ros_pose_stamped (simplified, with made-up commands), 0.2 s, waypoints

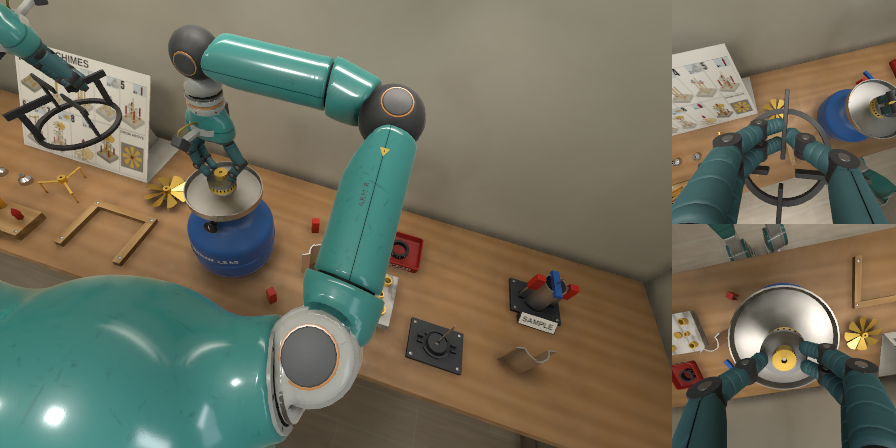R 438 1 1012, 0 1 -100, 32 95 1, 34, tips 0 -26 145, 12 24 146, -12 26 146. L 492 257 1129, 41 -22 -89, -49 -87 -1, 0, tips 0 8 145, 12 -7 146, -12 -7 146. Camera -40 -218 1502, 62 -4 -79, 9 -99 11
right_pose: {position: {x: 0.4378, y: 0.0010, z: 1.0122}, orientation: {x: 0.163, y: 0.987, z: 0.004, w: 0.002}}
right_gripper: {position: 0.0342}
right_thumb: {thumb_x: 0.0000, thumb_y: -0.0262, thumb_z: 0.1452}
right_index: {index_x: 0.0115, index_y: 0.0245, index_z: 0.1462}
right_middle: {middle_x: -0.0115, middle_y: 0.0257, middle_z: 0.1461}
left_pose: {position: {x: 0.4923, y: 0.2575, z: 1.1288}, orientation: {x: 0.939, y: -0.248, z: 0.232, w: 0.058}}
left_gripper: {position: 0.0000}
left_thumb: {thumb_x: 0.0000, thumb_y: 0.0083, thumb_z: 0.1447}
left_index: {index_x: 0.0115, index_y: -0.0069, index_z: 0.1459}
left_middle: {middle_x: -0.0115, middle_y: -0.0067, middle_z: 0.1459}

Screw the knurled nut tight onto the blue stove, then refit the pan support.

right_pose: {position: {x: 0.4378, y: 0.0009, z: 1.0127}, orientation: {x: -0.067, y: 0.998, z: 0.003, w: 0.003}}
right_gripper: {position: 0.0341}
right_thumb: {thumb_x: 0.0000, thumb_y: -0.0266, thumb_z: 0.1453}
right_index: {index_x: 0.0115, index_y: 0.0246, index_z: 0.1461}
right_middle: {middle_x: -0.0115, middle_y: 0.0256, middle_z: 0.1461}
left_pose: {position: {x: 0.4919, y: 0.2574, z: 1.1299}, orientation: {x: 0.939, y: -0.248, z: 0.230, w: 0.058}}
left_thumb: {thumb_x: 0.0000, thumb_y: -0.0246, thumb_z: 0.1217}
left_index: {index_x: 0.0115, index_y: 0.0212, index_z: 0.1289}
left_middle: {middle_x: -0.0115, middle_y: 0.0244, middle_z: 0.1249}
